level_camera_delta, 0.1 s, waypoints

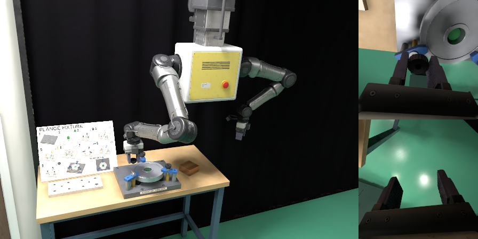R 450 769 1740, 0 100 0, 44 0 90, 66. L -190 779 1369, 0 100 1, 94 0 34, 35. Base. Camera 945, 2 37 93, 100 -7 0

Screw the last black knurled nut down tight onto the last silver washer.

R500499501500500500500 L505516470500494500465 B500500500
